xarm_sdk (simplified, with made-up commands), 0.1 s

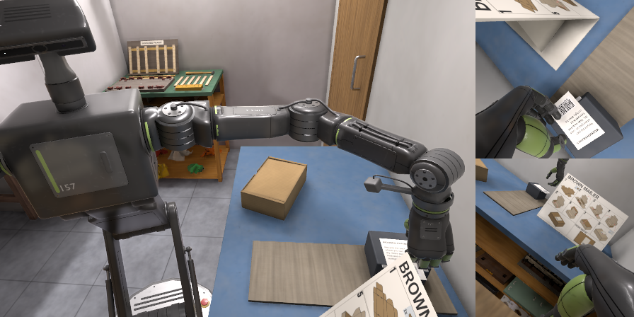R 472 -36 139, -11 20 -97, 16 97 18, 96, tips 15 -12 123, 21 106 124, 4 106 125, -12 107 121, -28 104 102. L 360 680 158, -46 39 -80, -75 33 58, 24, tips 15 -27 125, 21 -66 126, 4 -66 125, -12 -67 122, -28 -69 109. Base. Camera 708 230 694, -83 17 -54, 24 97 -6
right.set_servo_cartesian([472.1, -36.1, 138.6, 169.6, -7.7, 172.0])
right.set_gripper_position(850)
right.move_thumb(15.3, -12.4, 122.8)
right.move_index(21.1, 106.1, 124.0)
right.move_middle(3.7, 106.0, 125.2)
right.move_ring(-12.1, 107.1, 121.5)
right.move_little(-27.6, 104.4, 102.2)
left.set_servo_cartesian([359.5, 679.6, 157.9, 144.1, 8.0, -119.4])
left.set_gripper_position(210)
left.move_thumb(14.7, -27.4, 124.6)
left.move_index(20.7, -66.0, 125.6)
left.move_middle(3.9, -66.2, 125.0)
left.move_ring(-12.3, -67.1, 121.7)
left.move_little(-27.7, -69.2, 109.2)
base.move(0.0, 0.0, 0.0)

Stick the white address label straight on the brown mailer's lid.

right.set_servo_cartesian([470.7, -34.8, 139.5, 169.7, -7.6, 171.9])
right.move_thumb(15.3, -11.9, 122.6)
right.move_index(21.0, 106.2, 124.4)
right.move_middle(4.1, 105.4, 125.6)
right.move_little(-27.7, 104.6, 102.2)
left.set_servo_cartesian([358.0, 680.9, 157.4, 144.3, 8.1, -119.4])
left.set_gripper_position(212)
left.move_thumb(14.7, -27.1, 124.7)
left.move_index(20.7, -66.1, 125.6)
left.move_middle(4.0, -66.4, 125.4)
left.move_ring(-12.3, -67.3, 121.8)
left.move_little(-27.7, -69.1, 109.1)
base.move(-0.5, 0.3, 0.1)
